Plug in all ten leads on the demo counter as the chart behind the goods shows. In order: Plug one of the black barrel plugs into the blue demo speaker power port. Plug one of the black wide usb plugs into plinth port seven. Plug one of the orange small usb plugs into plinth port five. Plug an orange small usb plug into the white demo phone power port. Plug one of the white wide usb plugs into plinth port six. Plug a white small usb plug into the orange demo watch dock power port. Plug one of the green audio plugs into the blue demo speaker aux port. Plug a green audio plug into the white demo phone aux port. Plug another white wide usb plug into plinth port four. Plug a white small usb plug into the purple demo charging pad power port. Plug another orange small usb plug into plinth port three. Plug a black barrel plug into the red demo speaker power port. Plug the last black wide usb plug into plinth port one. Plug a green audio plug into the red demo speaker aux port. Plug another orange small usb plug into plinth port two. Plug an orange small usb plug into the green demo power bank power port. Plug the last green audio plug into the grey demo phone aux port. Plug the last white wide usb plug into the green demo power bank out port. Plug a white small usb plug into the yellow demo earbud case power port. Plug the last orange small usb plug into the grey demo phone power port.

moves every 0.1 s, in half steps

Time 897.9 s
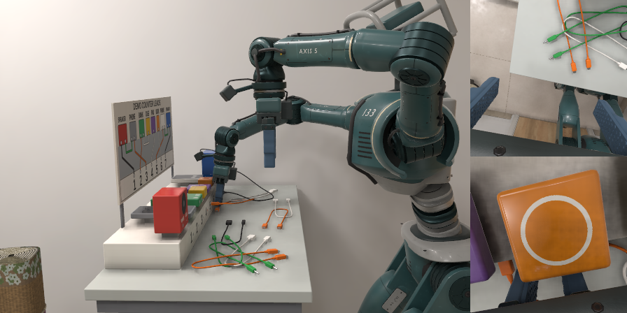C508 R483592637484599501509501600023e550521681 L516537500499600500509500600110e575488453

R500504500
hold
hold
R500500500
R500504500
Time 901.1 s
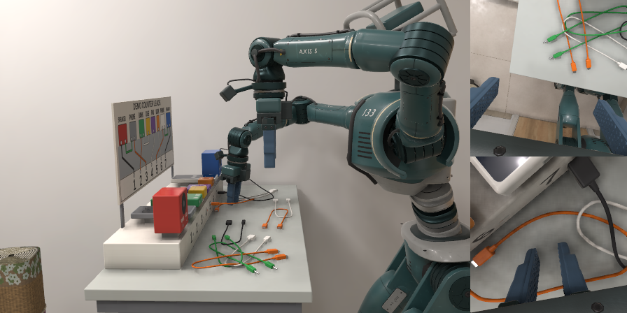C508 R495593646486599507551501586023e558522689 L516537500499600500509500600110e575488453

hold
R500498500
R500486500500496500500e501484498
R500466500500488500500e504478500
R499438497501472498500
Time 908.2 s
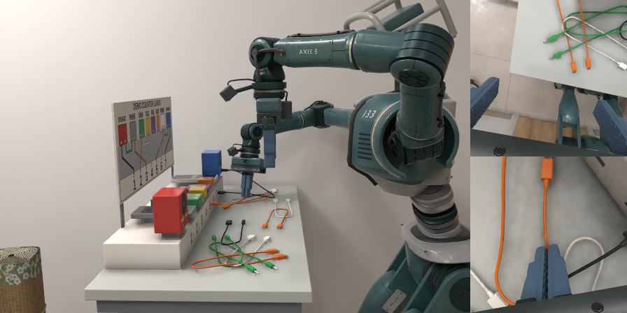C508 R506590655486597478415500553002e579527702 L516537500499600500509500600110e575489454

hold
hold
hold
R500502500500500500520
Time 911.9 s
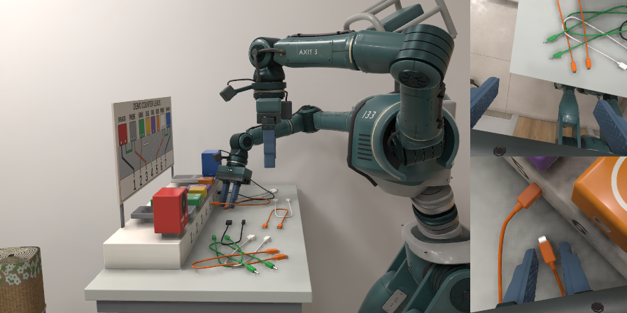C508 R490594638475591467421500561026e566531695 L516537500499600500509500600110e575489454

hold
R500500500500500500500
hold
hold
hold
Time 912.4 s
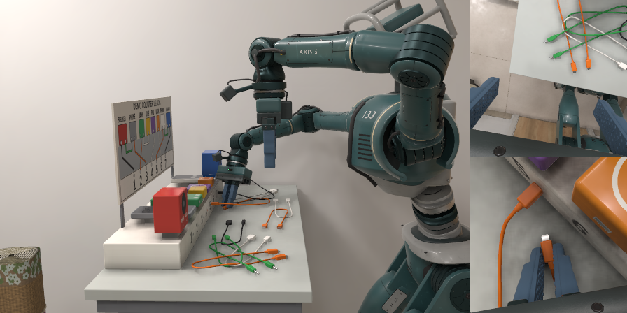C508 R490594638475591467421500561012e566531695 L516537500499600500509500600110e575489454

R500486500500504500500
R499468502500510500500e505482503
R497444505500522500500e511472506
R497426510501534498500e511464504
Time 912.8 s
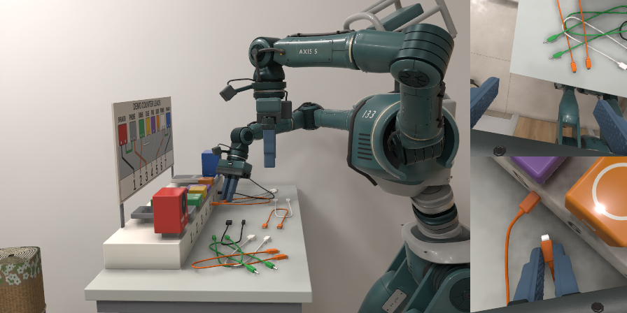C508 R489587639472591469426500568012e567527696 L516537500499600500509500600110e575489454

R497430521501544498500
R496444532500550500500
R497464539500552500500
R498480545500554500500
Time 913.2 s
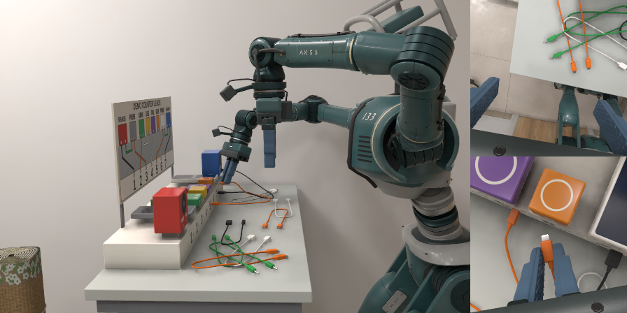C508 R489575645463591481455501589012e571522698 L517537500499600500509500600110e575490454

R497494548500556500500
R498502549500554500500
R498504546500548500500
R499504540500542500500e504492502
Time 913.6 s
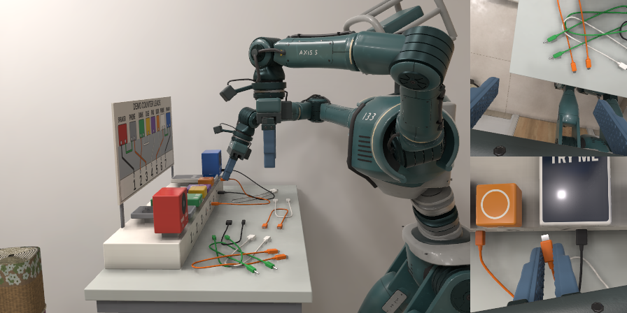C508 R489574655459591496493501600012e574522699 L516537500499600500509500600110e575490454

R499504527500530500500
R500502516500518500500
hold
R501500503
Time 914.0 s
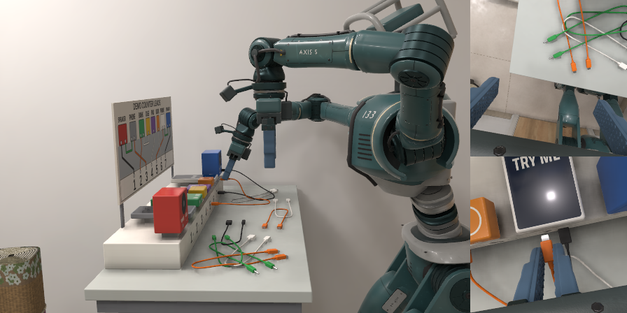C508 R489575659459591503509501600012e574521699 L516537500499600500509500600110e575489454

hold
R500500500
hold
R496500500
R491500500501502498500
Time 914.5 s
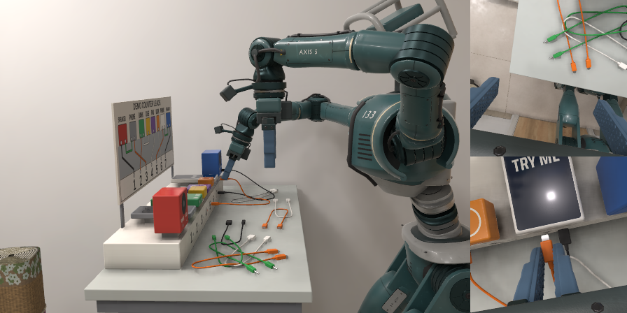C508 R488575660459591503509501600012e574521699 L516537500499600500509500600110e575489454

R489500499
R489498499
R490498501
R487500502
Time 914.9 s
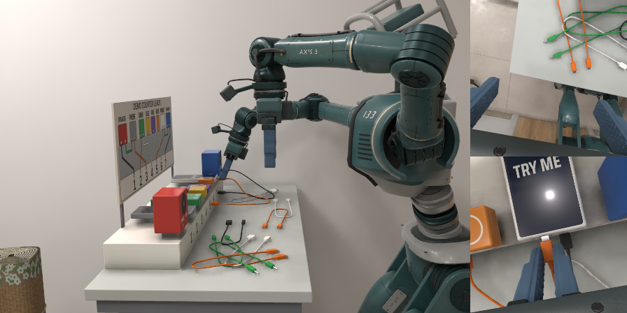C508 R487575660460592503510501600012e572521698 L517537500499600500509500600110e575489454

R486500501501500503500
R483500502
R480500503
R478500502
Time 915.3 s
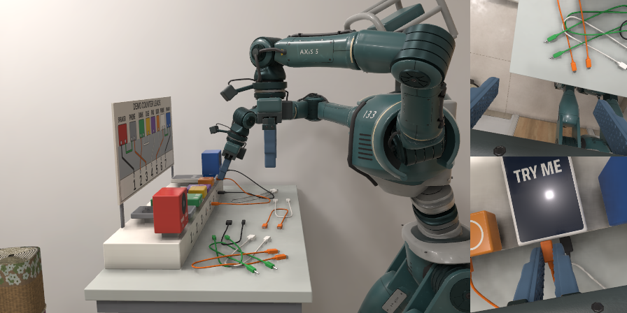C508 R485575660461592504510500600012e570520697 L517537500499600500509500600110e575489454

R497502501500500500500
R497502501501500503500
hold
hold
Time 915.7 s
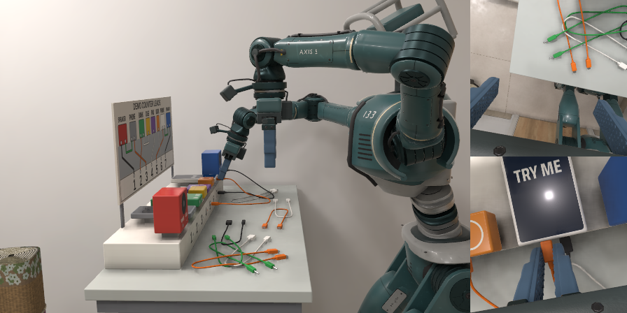C508 R485575660460592504510500600012e570521697 L517537500499600500509500600110e575489454

hold
hold
R498500499498500504500
R501500498
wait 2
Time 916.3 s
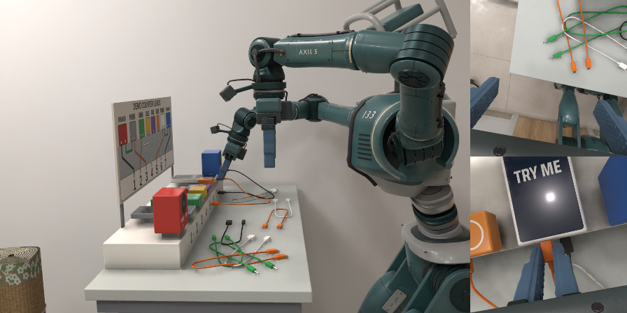C508 R485575660459591503510501599012e571521698 L516537500499600500509500600110e575489454

R501500498500498500514
R501500498500498500511
R502500501
hold
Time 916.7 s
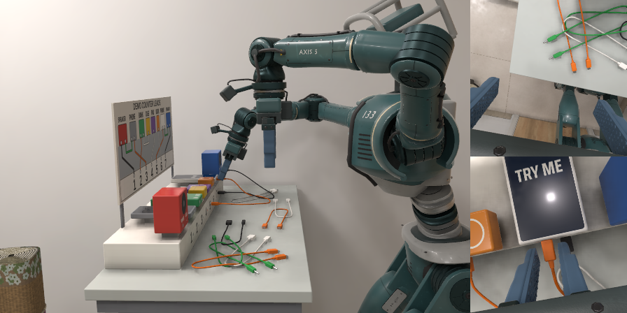C508 R486575660459591503509501600023e571521698 L516537500499600500509500600110e575489454

R502496501
R503486499
R510474503501504498500
R519462511501512498500
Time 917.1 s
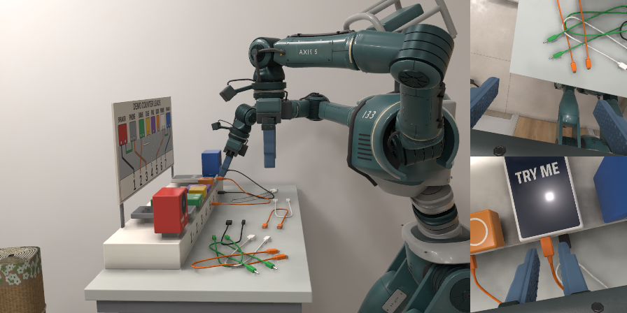C508 R487571660460591504512500599023e572520698 L516537500499600500509500600110e575489454

R530464528501528498500
R543480551499548497500
R551492566497564496500
R553498574497570496500e534498514
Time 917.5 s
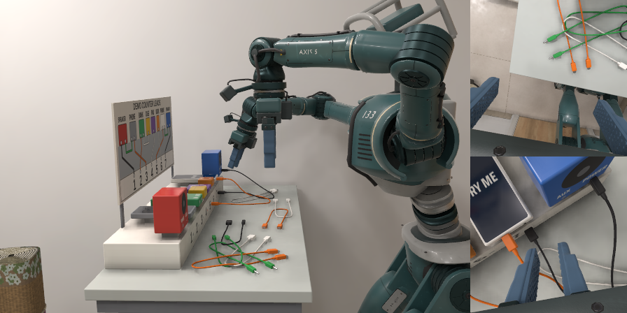C508 R497567672466592518549501587023e578520701 L516537500499600500509500600110e575489454

R554500573499572497500
R556500573497572496500
R554502573497572496500
R555502571497572496500
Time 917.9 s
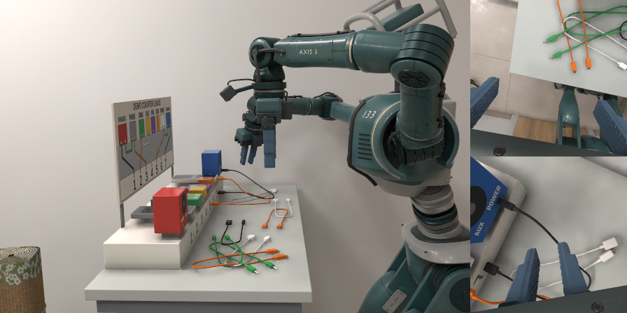C508 R509567688482593531587501549023e585521703 L516537500499600500509500600110e575489454

R556500569497572496500
R556500569496572498500
R556502569496572498500
R555500566496570500500
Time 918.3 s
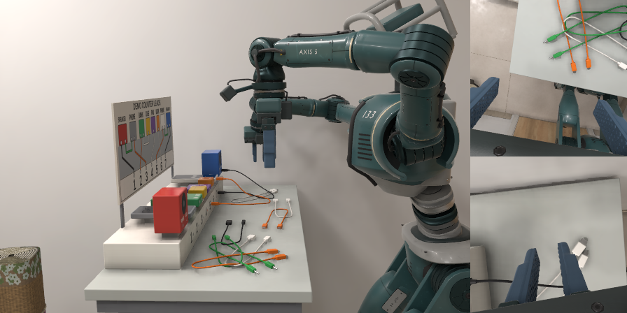C508 R522567703501595532600500496023e592523705 L516537500499600500509500600110e575489454

R553502565497570501500
R555506566497572501500
R550520559497566501500
R540538547497552501500
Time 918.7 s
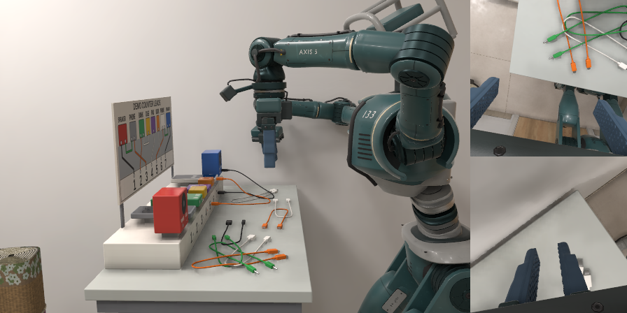C508 R533570716515596525585500448023e598526707 L516537500499600500509500600110e575489454

R526544532497534501500
R512538516499516502500
R504524505500506500500
hold
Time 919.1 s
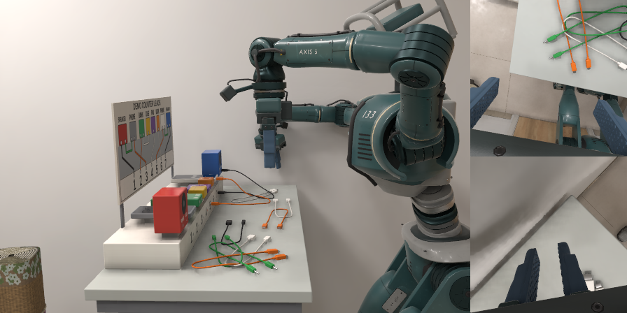C508 R536577719518596522578500438023e601528707 L516537500499600500509500600110e575489454

hold
hold
B500502500
B501507500
B503514500
